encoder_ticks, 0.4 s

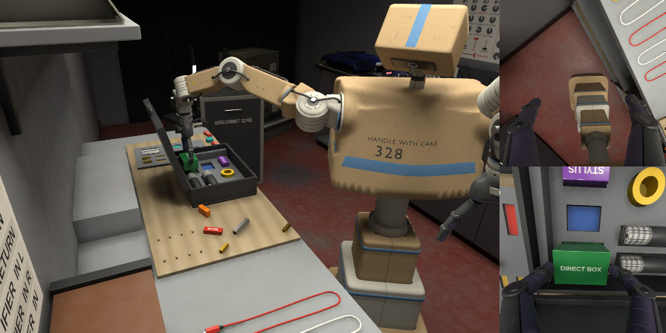R joints 55 126 -122 52 -46 52 1, -189 -747 94, 0 1 -100, 87 50 1, 80, tips 0 -51 146, 0 46 147. L joints 132 -6 -120 76 -67 48 -99, 406 59 228, 0 0 -100, 0 -100 0, 126, tips 0 75 146, 0 -74 147. Torso joints 509. Base. Camera 1051 -323 686, -89 -13 -45, -14 99 -1
2678,3484,665,2634,1527,2640,2059,80,0,-51,146,0,46,147,3554,1976,688,2908,1282,2594,919,126,0,75,146,0,-74,147,509,0,0,2048

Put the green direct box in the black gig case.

2680,3484,664,2636,1528,2633,2059,65,0,-41,146,0,32,146,3554,1976,689,2909,1282,2594,920,126,0,75,146,0,-74,147,509,0,0,2048
